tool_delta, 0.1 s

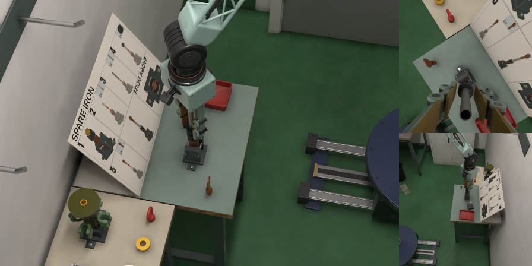R -82 1507 924, 0 100 0, -61 0 79, 43. Camera 1675, -4 86 51, 100 4 0

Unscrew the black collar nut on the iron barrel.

R500500501500500541500
